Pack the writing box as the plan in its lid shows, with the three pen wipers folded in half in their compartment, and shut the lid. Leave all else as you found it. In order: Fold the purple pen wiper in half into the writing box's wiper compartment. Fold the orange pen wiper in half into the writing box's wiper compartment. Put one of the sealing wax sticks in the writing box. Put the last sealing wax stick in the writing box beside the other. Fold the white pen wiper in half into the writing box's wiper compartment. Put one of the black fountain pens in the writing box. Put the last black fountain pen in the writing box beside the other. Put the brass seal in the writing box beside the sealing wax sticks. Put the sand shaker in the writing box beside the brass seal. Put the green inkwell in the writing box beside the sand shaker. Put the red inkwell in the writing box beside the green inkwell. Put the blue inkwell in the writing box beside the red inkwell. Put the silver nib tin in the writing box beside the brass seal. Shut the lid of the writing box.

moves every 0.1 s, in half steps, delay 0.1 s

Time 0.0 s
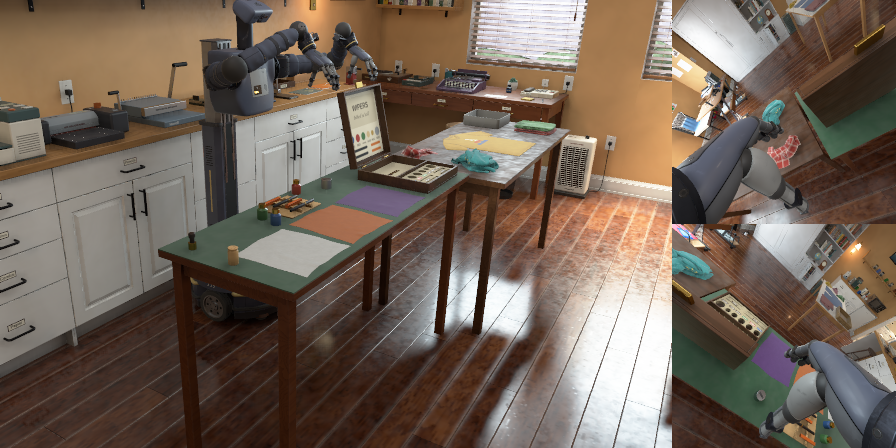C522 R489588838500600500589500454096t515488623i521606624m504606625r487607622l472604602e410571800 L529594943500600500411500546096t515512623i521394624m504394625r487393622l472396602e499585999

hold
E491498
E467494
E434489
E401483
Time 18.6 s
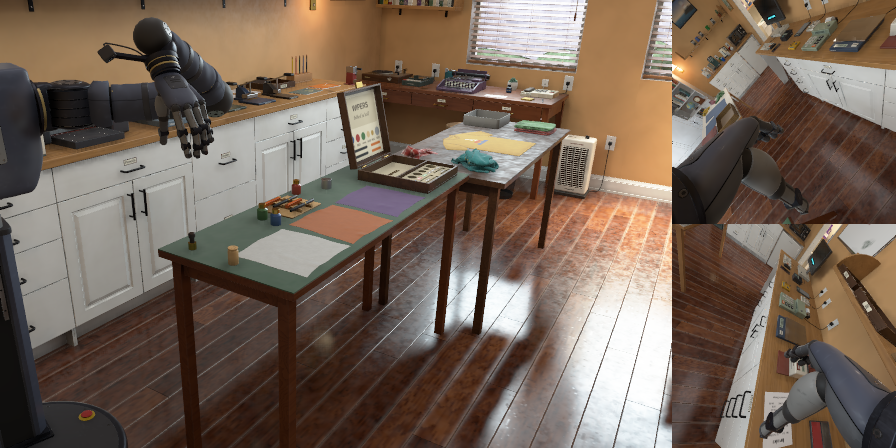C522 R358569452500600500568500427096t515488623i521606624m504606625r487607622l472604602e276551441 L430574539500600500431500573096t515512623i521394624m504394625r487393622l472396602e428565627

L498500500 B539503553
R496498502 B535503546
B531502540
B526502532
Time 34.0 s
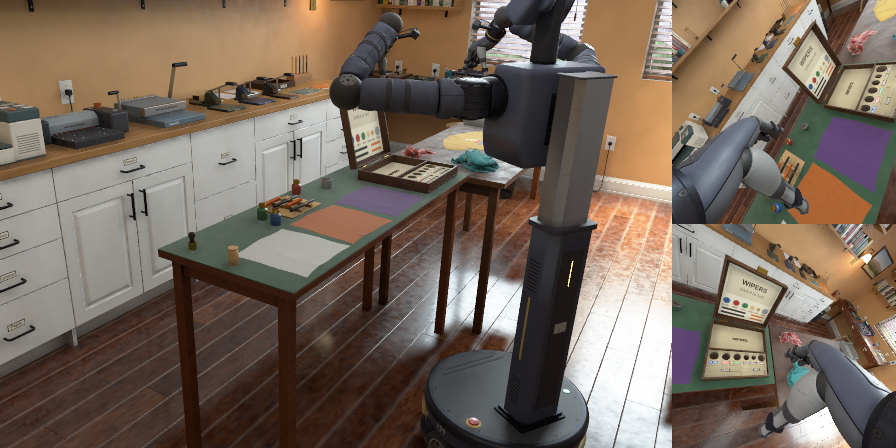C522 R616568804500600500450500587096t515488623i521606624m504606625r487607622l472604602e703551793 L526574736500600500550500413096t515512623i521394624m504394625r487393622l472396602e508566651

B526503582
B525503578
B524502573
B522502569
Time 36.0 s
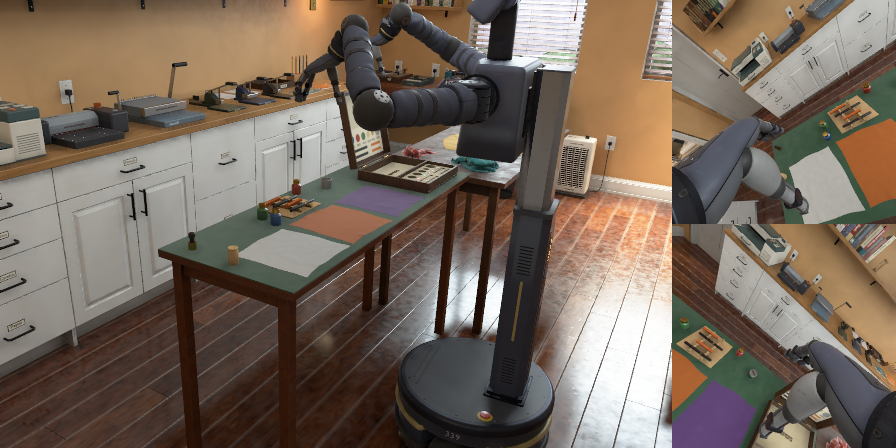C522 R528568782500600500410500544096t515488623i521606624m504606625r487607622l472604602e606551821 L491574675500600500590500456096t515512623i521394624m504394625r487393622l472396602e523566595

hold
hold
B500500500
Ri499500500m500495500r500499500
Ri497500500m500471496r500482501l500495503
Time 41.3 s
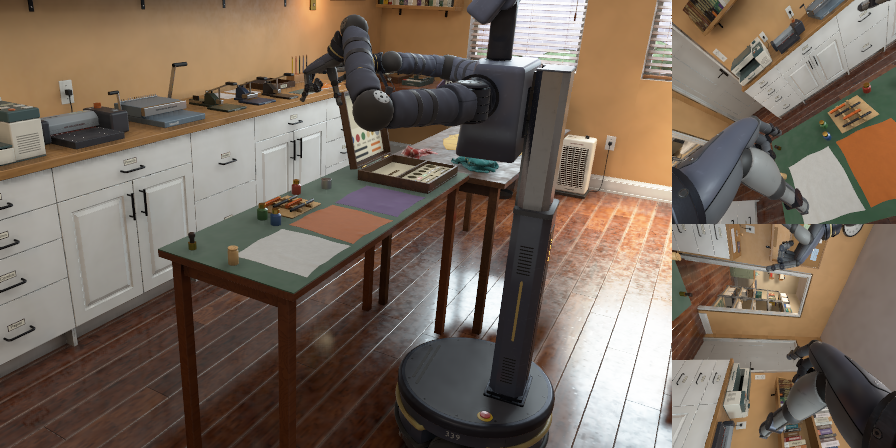C522 R496576759418553524450455426071t515488623i515605624m506543574r490540566l478539559e604568822 L491574675500600500590500456071t515512623i515396624m506457575r490460566l478461559e523566595

R538606497440540436500e486506494
R540594505443544439500e492508497
R542580508450544444500e495510498
R544570507457542450500e494506496
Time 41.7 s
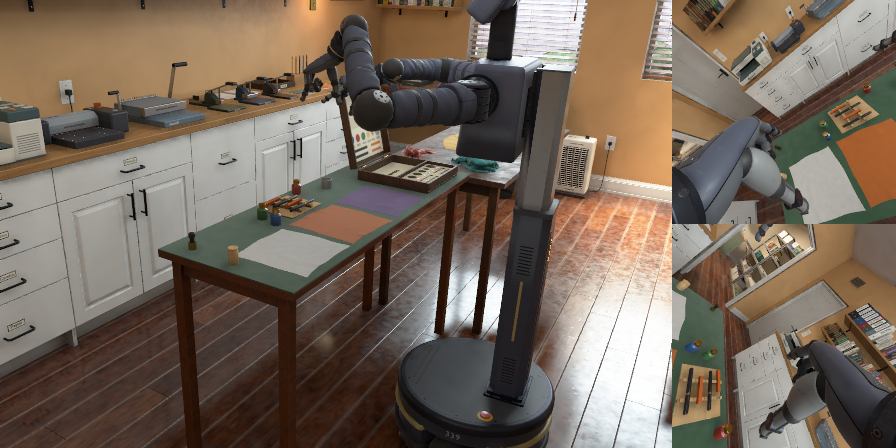C522 R506598759457589512414463466071t515488623i515605624m506543574r490540566l478539559e602570821 L491574675500600500590500456071t515512623i515396624m506457575r490460566l478461559e523565595

R543560506463538456500e496502497
R539550503470536461500
R537542502477532467500
R533534499481526471500
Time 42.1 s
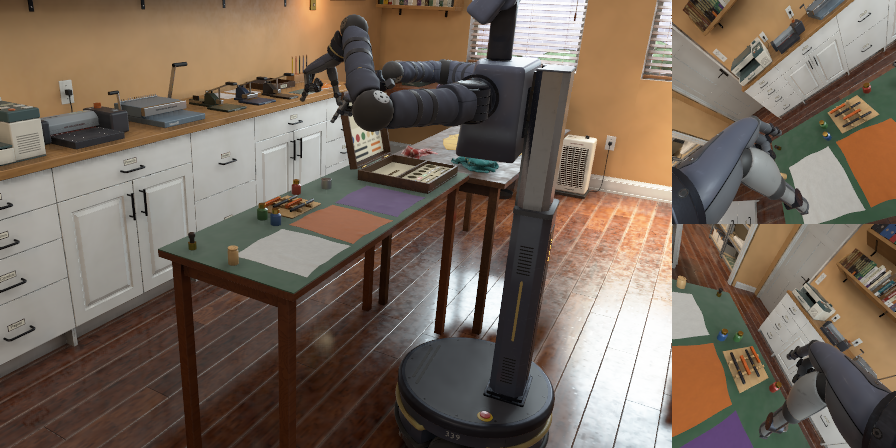C522 R516610759486599497401486498071t515488623i515605624m506543574r490540566l478539559e602571821 L491574675500600500590500456071t515512623i515396624m506457575r490460566l478461559e523566595

R527524500486520476500
R521516501489516483500
R513510500495510489500
R506506499
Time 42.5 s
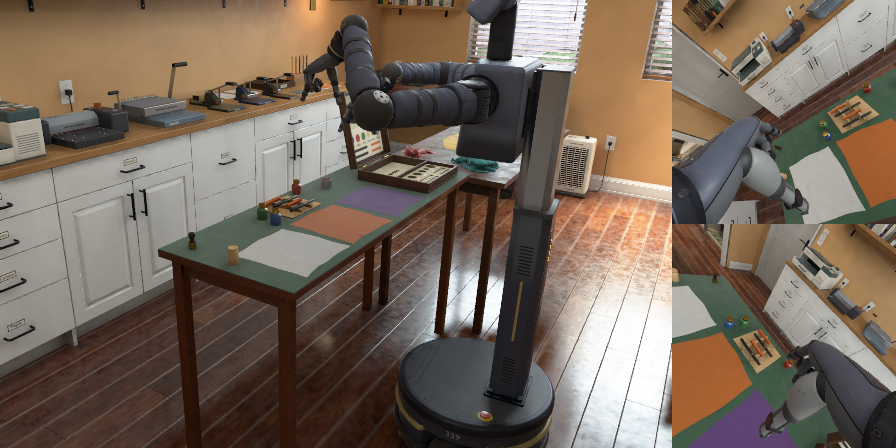C522 R521614759498599490401499510071t515488623i515605624m506543574r490540566l478539559e602572821 L491574675500600500590500456071t515512623i515396624m506457575r490460566l478461559e523566595

hold
R500500500500500500500
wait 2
B500500496
B500500485
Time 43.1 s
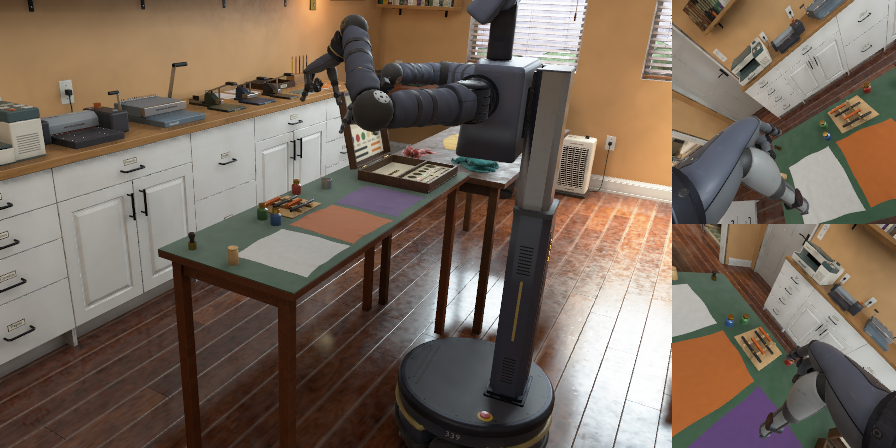C522 R522614759499599490401500511071t515488623i515605624m506543574r490540566l478539559e602572821 L491574675500600500590500456071t515512623i515396624m506457575r490460566l478461559e523566595

B500500469
R502500504 L500500504 B500500453
R503500505 B500500441
R503500505 L501498506 B500500433
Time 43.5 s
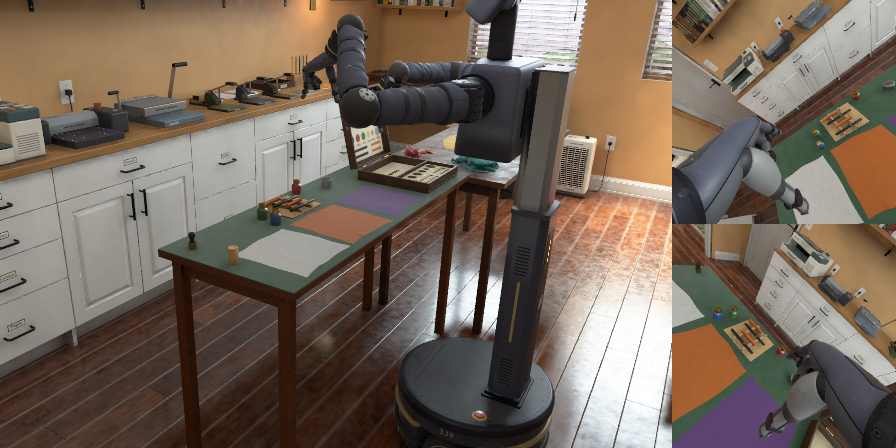C522 R531614772498599490403500523071t515488623i515605624m506543574r490540566l478539559e619572823 L490574693500600500583500445071t515512623i515396624m506457575r490460566l478461559e512566609

L502498503 B500500429
B500500429
L502500499 B500500433
B500500441
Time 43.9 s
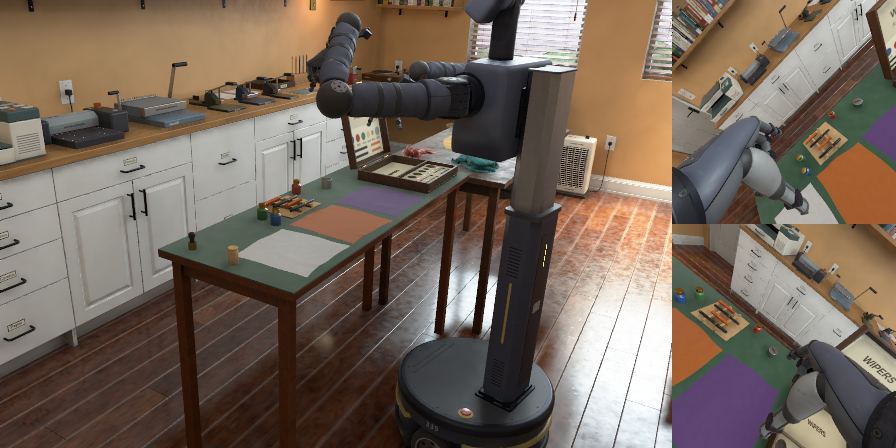C522 R551614790496599491410500543071t515488623i515605624m506543574r490540566l478539559e647572822 L494574722500600500570500429071t515512623i515396624m506457575r490460566l478461559e498566635

B500500453
L500500497 B500500468
L498500496 B500500484
R497498495 L498500493
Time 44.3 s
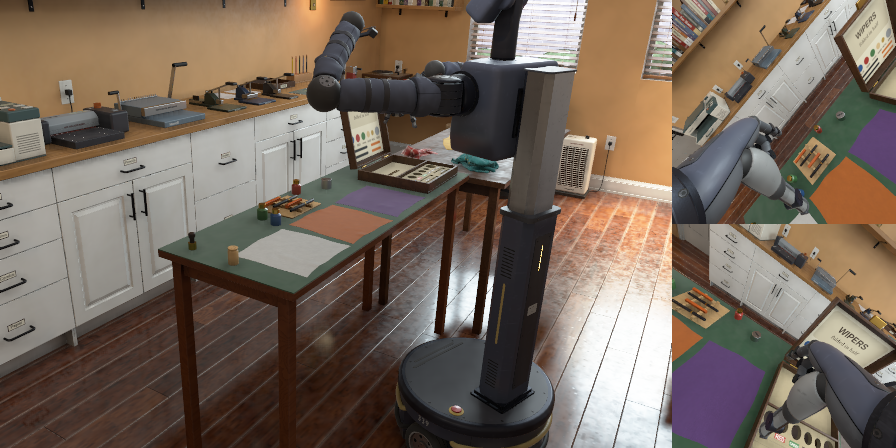C522 R562614798494599491414500552071t515488623i515605624m506543574r490540566l478539559e661573820 L499574736500600500563500422071t515512623i515396624m506457575r490460566l478461559e493566649

L497500495
R498500499
hold
hold
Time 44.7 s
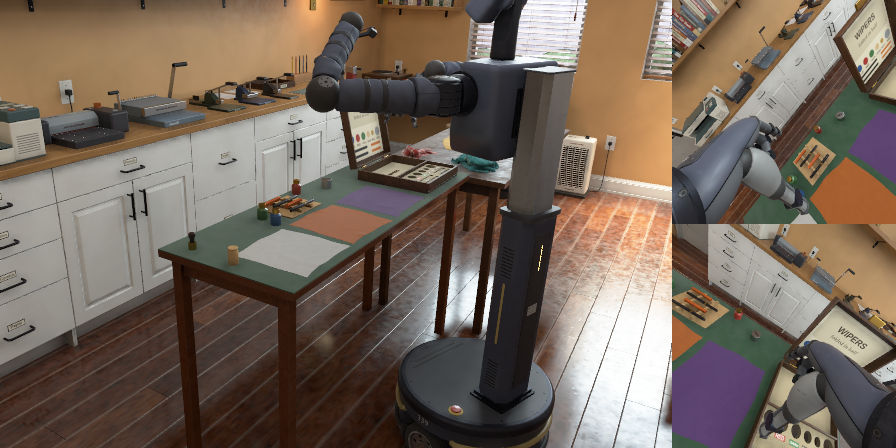C522 R561614797495599491414500552071t515488623i515605624m506543574r490540566l478539559e660573820 L498574735500600500563500422071t515512623i515396624m506457575r490460566l478461559e494566648

hold
hold
hold
R500504500 L500504500
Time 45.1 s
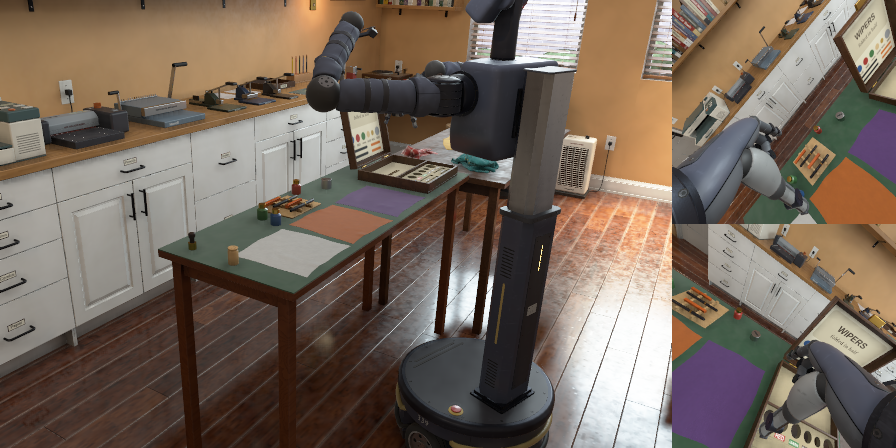C522 R561614797495599491414500552071t515488623i515605624m506543574r490540566l478539559e660573820 L498574735500600500563500422071t515512623i515396624m506457575r490460566l478461559e494566648

R500516500e500516500 L500516500e500516500
R500532500e500530500 L500532500e500530500
R500544500e500540500 L500544500e501538496
R500548500e500544500 L500546500e501540496
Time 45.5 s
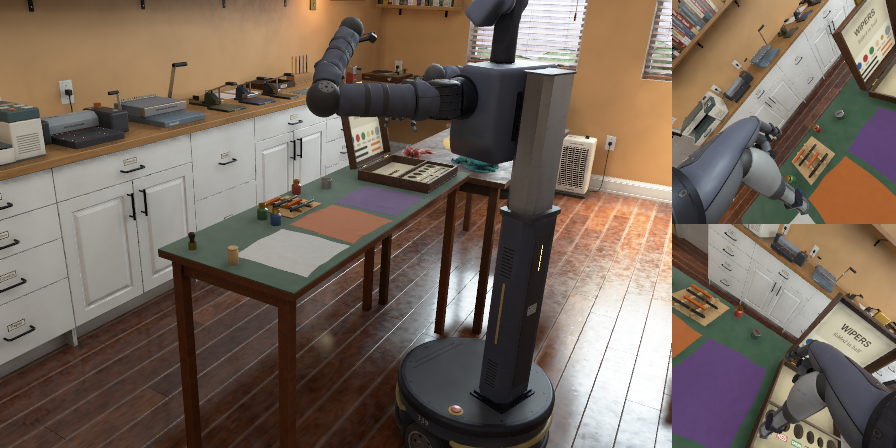C522 R561621797495599491414500552071t515488623i515605624m506543574r490540566l478539559e660578820 L498580735500600500563500422071t515512623i515396624m506457575r490460566l478461559e494571648

R500546500e500546500 L500546500e500546500
R500544500e500546500 L501546498e500546500
R500540500e500542500 L501540498e500542500
R500538500e500538500 L500538500e500538500
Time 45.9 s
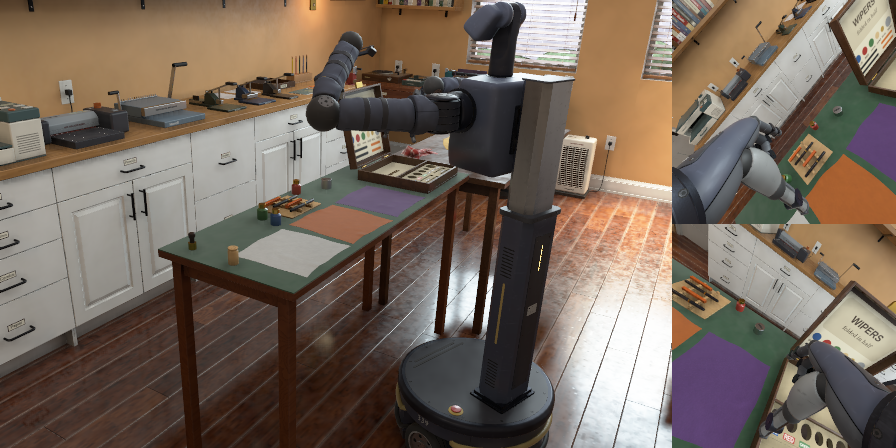C522 R561630798495599491414500552071t515488623i515605624m506543574r490540566l478539559e660588820 L498590735500600500563500422071t515512623i515396624m506457575r490460566l478461559e494580647

R500534500e500536500 L500534500e500538503
R501538498e500540500 L500538500e499540502
R501538498e500538500 L500538500e500538500
R500538500e500538500 L502538501e500536500
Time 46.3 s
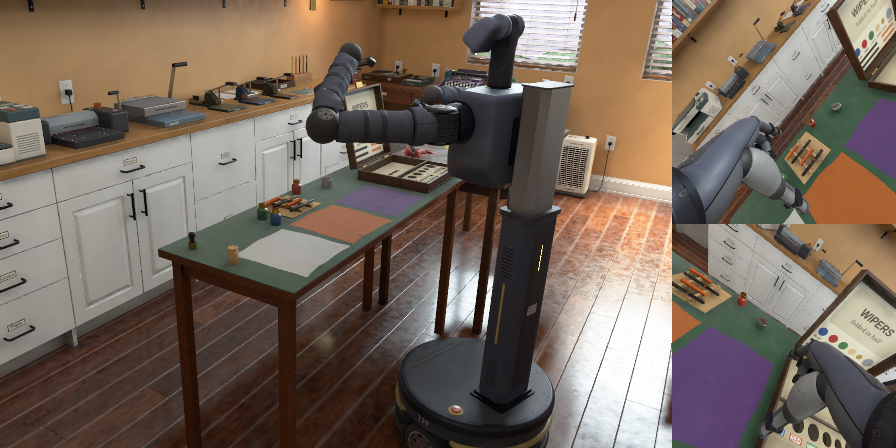C522 R561638797495599491414500552071t515488623i515605624m506543574r490540566l478539559e660596820 L498598735500600500563500422071t515512623i515396624m506457575r490460566l478461559e494589648

R502536501e500536500 L500536500e500536500
R502534501e500538500 L500534500e500538503
R500526500e500532500 L500524500e499536507
L500512500
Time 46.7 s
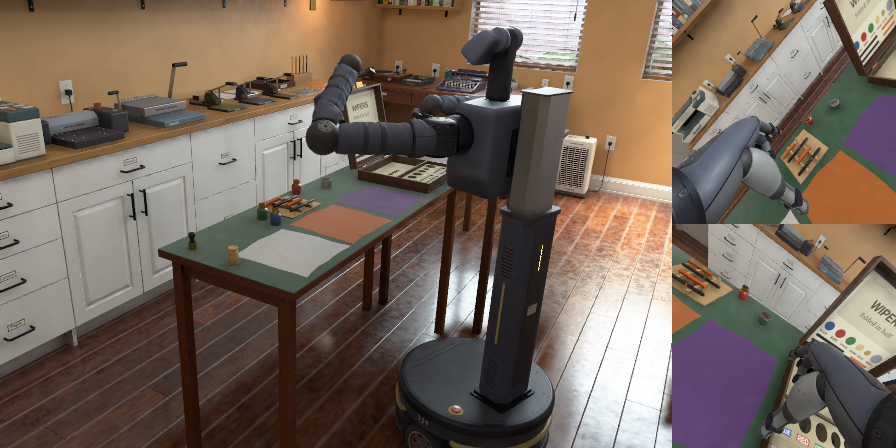C522 R561646798495599491414500552071t515488623i515605624m506543574r490540566l478539559e661603820 L498605735500600500563500422071t515512623i515396624m506457575r490460566l478461559e494597648

L500502500
hold
hold
hold
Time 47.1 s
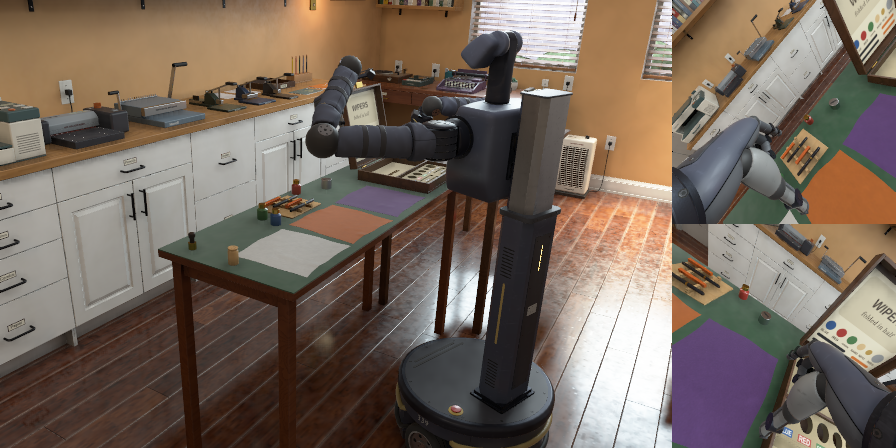C522 R561646797495599491414500552071t515488623i515605624m506543574r490540566l478539559e660604820 L498605735500600500563500422071t515512623i515396624m506457575r490460566l478461559e494597648

Rt500501500i500499500 L507508503500498500500t500499501i500499500
R500502500t500504501i500496501 L515514507501496498500t500496501i500503501
R502502501t500506502i500493502r500500499 L530526514503492497500i500505501m500500499r500500499
R502506501t500507501i500494501 L542538518504488495500t500488503i500513503m500500497r500500497l501499498
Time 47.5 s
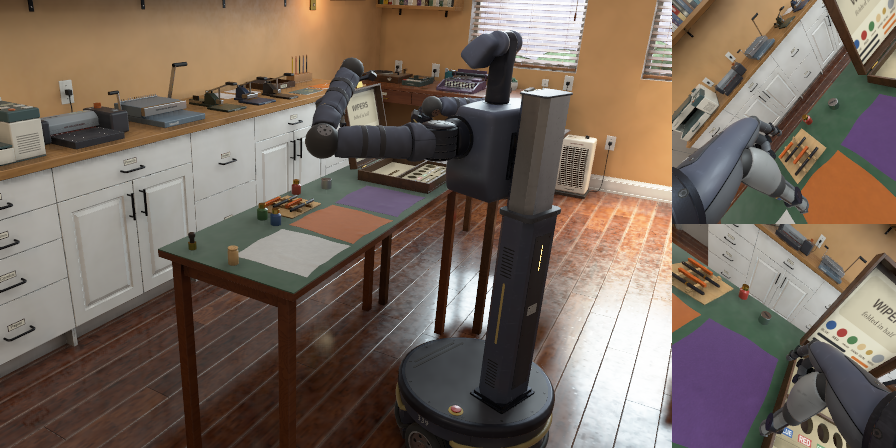C522 R561646797495599491414500552066t515491624i515601625m506543574r490540566l478539559e660604820 L501608736501600501565500424067t515510624i515399625m506457574r490460566l478461559e493598650

R500510503t500507502i500493502 L549550522504486495500t500494500i500504500m500499500r500499500l501500500
R500512503t500502500i500497500 L554558525504486495500t500492502i500507502m500500499r500499500l501500500
R499516502t500502499i500497499 L554564525505486497500t500502499i500499499m500500501r500500501l500500501
R499520502t500505499i500499499r500500501 L550566524505486497500t500497499i500501499m500500501
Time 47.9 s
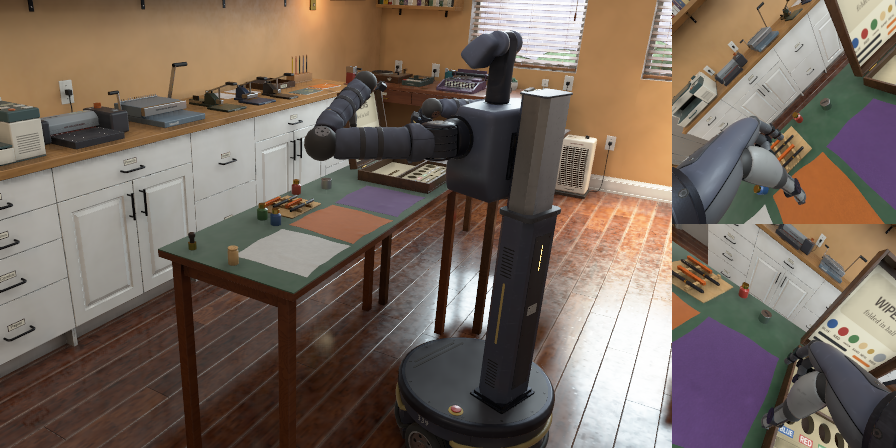C522 R561648798495599491414500552056t515497625i515594626m506543574r490540566l478539559e661605820 L512620742504600504573500431054t515501626i515406627m506456573r490460565l479461559e492602656

R497522503t500502499i500497499 L546566522504486495500t500496498i500504498
R497522503t500504500i500494500 L542566521504488495500t500492499
R499524502t500505500i500494500 L539568521503490497500t500496500e500528536
R500526503t500506500i500493500 L536570519501490498500t500495500i500505500e501528537
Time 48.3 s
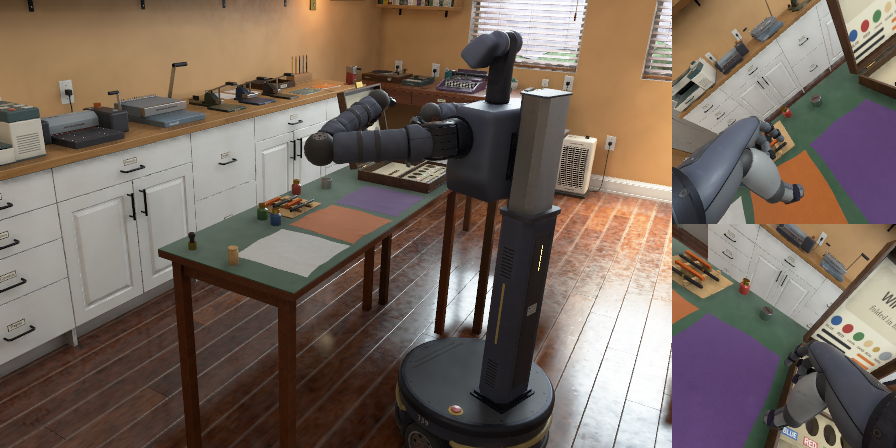C522 R561653799495599491414500552048t515503624i515588625m506543574r490540566l478539559e661608819 L522634746506600508579500438046t515495624i515410625m506456574r490460566l479461559e492608664

R500526503t500505500 L530570517501490498500t500496500i500506500
R497528503t500505500i500494500 L526572516500492500500t500496500i500506500
R496532502t500505500 L524574514500494500500t500496500i500505500
R496538502i500495500 L522576515502494501500t500496500i500505500
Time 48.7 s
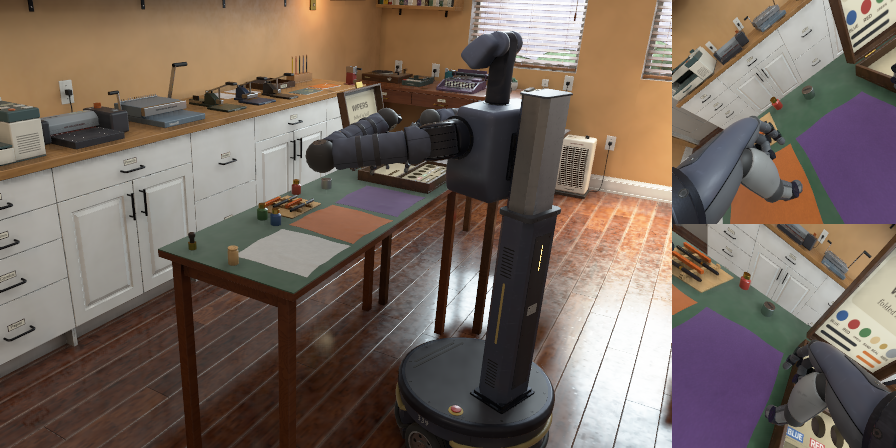C522 R560659799495599491414500552038t515509624i515581625m506543574r490540566l478539559e661611819 L528650750506599508582500443038t515490624i515417625m506456574r490460566l479461559e493616671

R497542503t500504500 L520580513502494501500i500505500
R497546503t500504500i500496500e498520496 L517580511500494500500t500497500i500504500
R497546503t500504500i500498500e498518496 L512574510500494500500t500497500
R499540502t500504500i500498500e498516496 L509564508t500496500i500502500
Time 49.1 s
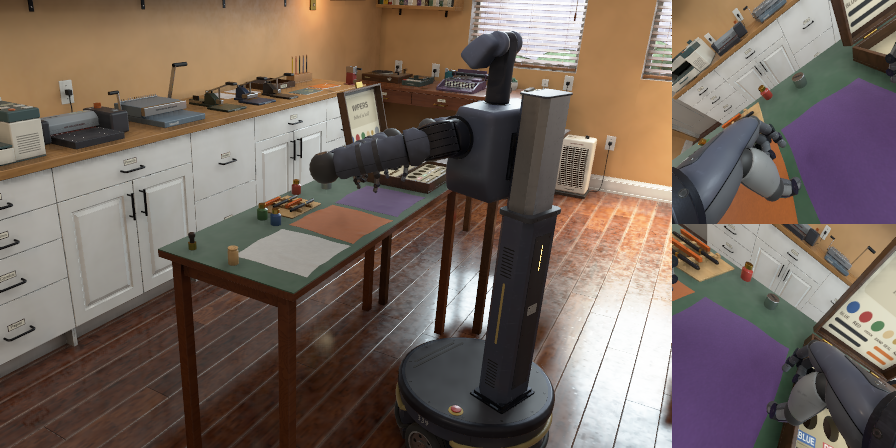C522 R560669800495599491414500552031t515514624i515577625m506543574r490540566l478539559e660615818 L531666753505599509585500447032t515486624i515422625m506456574r490460566l479461559e496625674

R500530500t500501500i500498500 L506546505500498500500t500499500i500502500
R499518502t500508499i500491499m500500498r500501498l501500499 L503528503t500491499i500510499m500500498r500500499l500500499
Rt500502500i500498500m500501500r500501500l501500500 Lt500498500i500502500m500501500r500500501l501500500
Ri500503500m500500501 L500504500i500498500m500500501r500500501l500500501
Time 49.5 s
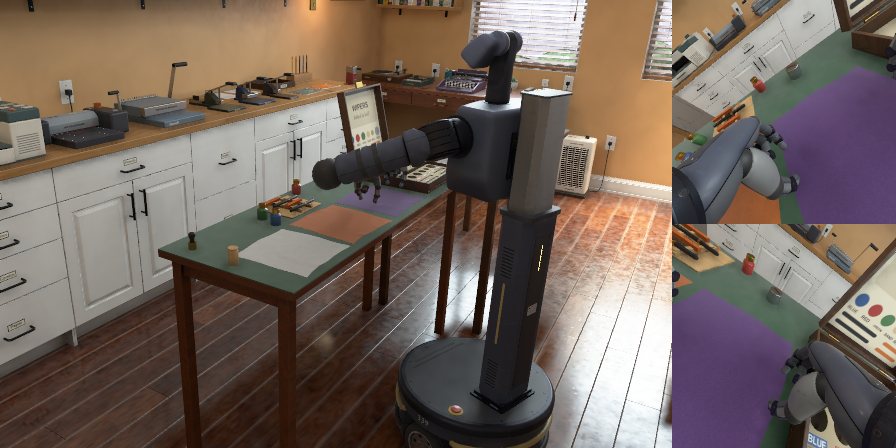C522 R560673800495599491414500552023t515519624i515571625m506543573r490540565l479539559e660618818 L532673753505599508585500448022t515480624i516429625m506457573r490460566l479461559e497629675

Rr500500501 Lm500500501l500500501
hold
Lt500501500
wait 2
R500502500 L501500498
R500504500 L500504500
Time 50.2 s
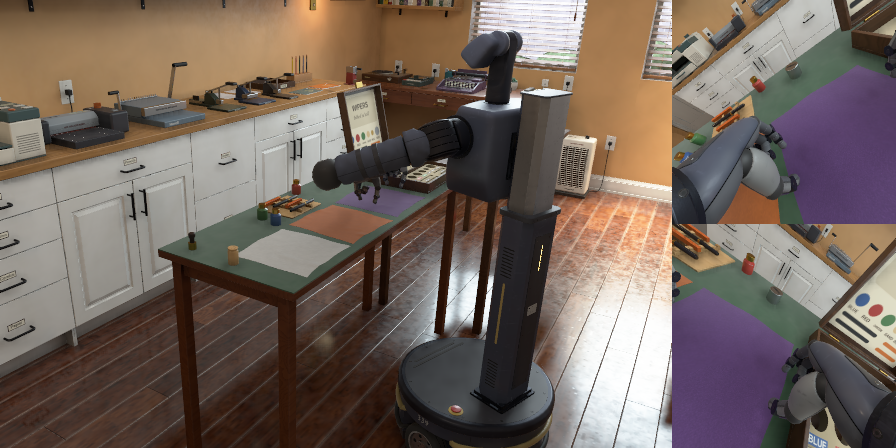C522 R560673800495599491414500552027t515518624i515577625m506543574r490540566l479539559e660618818 L532673753505599509585500448027t515483624i515424625m506457574r490460566l478461560e497629675

R500510497 L500508500502500501500
R500514497 L500512500
R500516500500502503500 L501516498502500501500
R500516500502502504500 L501518498502500501500
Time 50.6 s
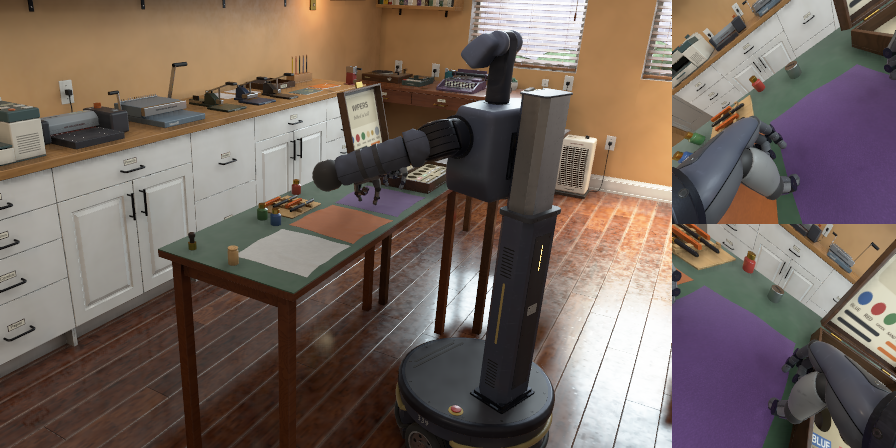C522 R559676800494599491414500552027t515518624i515577625m506543574r490540566l479539559e660619817 L532675753505599510585501448027t515483624i515424625m506457574r490460566l478461560e498630674

R501516498 L501516498
R501514498 L500514500502500501500e500500500
R500510500502500501500 L500510500
R500506500 L500506500
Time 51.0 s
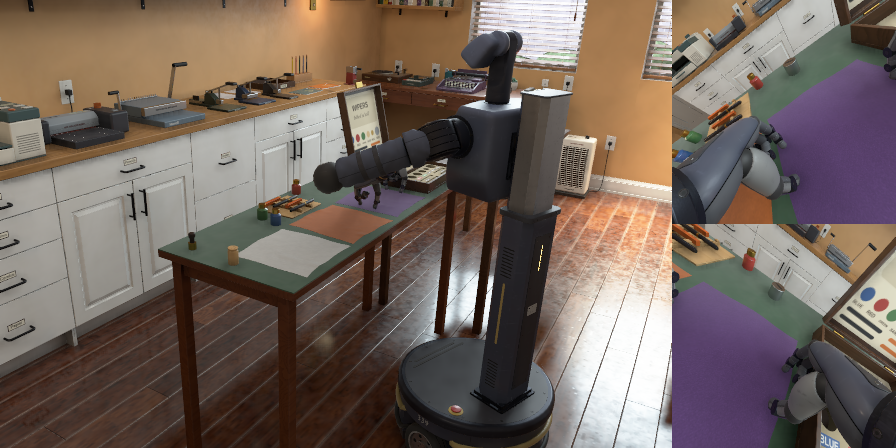C522 R559679800493599492415498552027t515517624i515577625m506543574r490540566l479539559e660621817 L532679753504599511585502448027t515483624i515424625m506457574r490460566l478461560e498630674

R500506500
hold
hold
Rt500505500i500497500 Lt500496500i499503500
Rt500506500i500496500 Lt500495500i499504500
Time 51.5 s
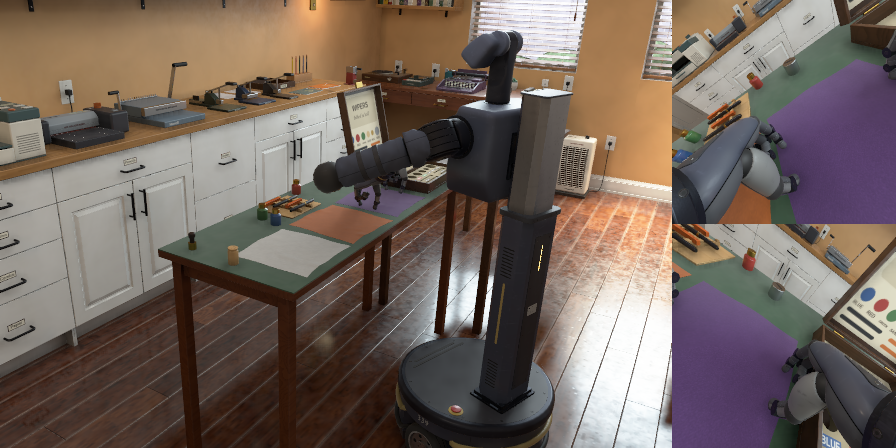C522 R559679800492599492415497552028t515517624i515577625m506543574r490540566l479539559e660621817 L532679753504599511585502448027t515482624i515424625m506457574r490460566l478461560e498631674

Ri500496500 Li500504500
Ri499496500 Lt500495500i500504500
Rt500501500i499496500 Lt500495500i500504500
Ri500496500 Lt500495500i500504500
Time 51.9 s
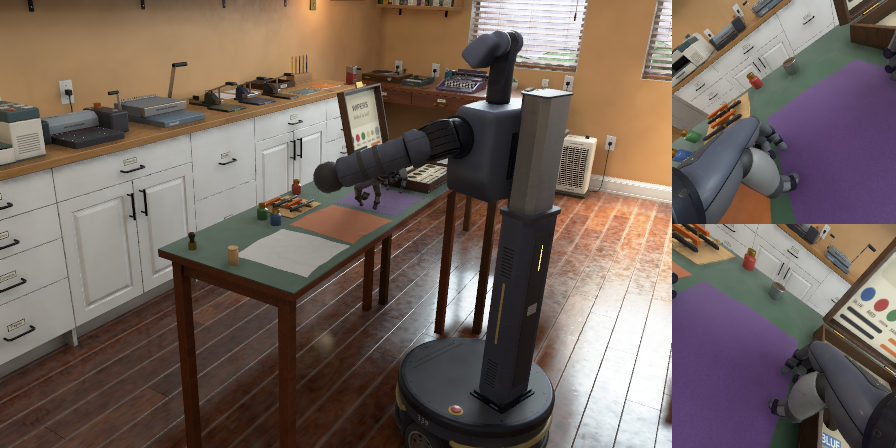C522 R560679800493599492415498552024t515519625i515572625m506543574r490540566l479539559e660621817 L532679753504599511585502448023t515481625i515429625m506457574r490460566l478461560e498631674

Ri500496500 Lt500494500i500504500
Ri500496500 Lt500499499i500504500
Ri500496500 Li500504500
Ri500496500 Li500505500
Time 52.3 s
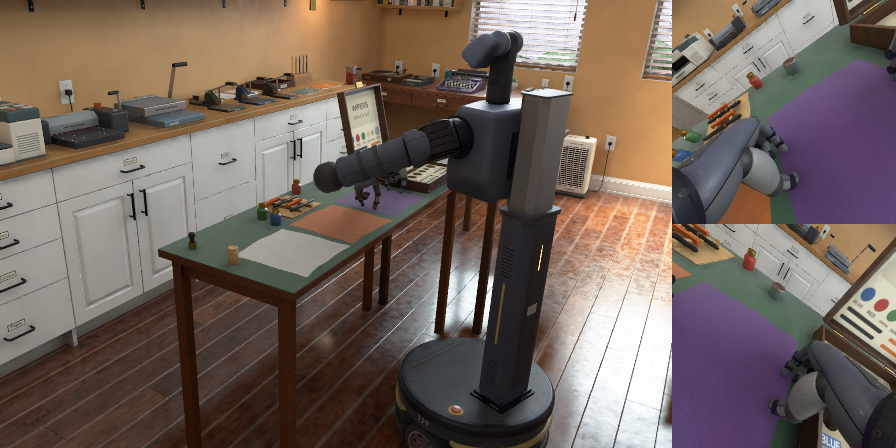C522 R559679800492599492415498552022t515518625i515567625m506543574r490540566l479539559e660621817 L532679753504599511585502448020t515481625i515434625m506457574r490460566l478461560e498631674

Ri500496500 Lt500499500i500505500
Ri500496500 Li500505500
Ri500496500 Li500505500
Ri500495500 Li500505500
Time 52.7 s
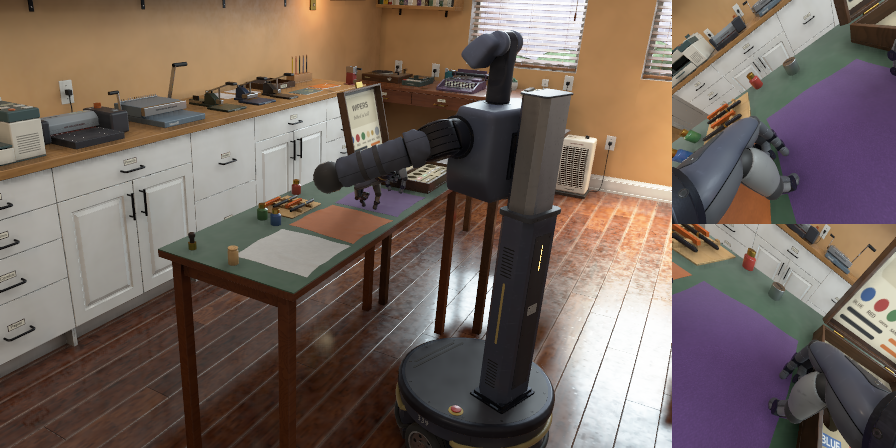C522 R559679800492599492415498552020t515518625i515562625m506543574r490540566l479539559e660621817 L532679753504599511585502448018t515482624i515439625m506457574r490460566l478461560e498631674

Ri500495500 Li500505500
Ri500495500 Li501505500
Ri501495500 Li501506500
Ri501495500 Li501506499
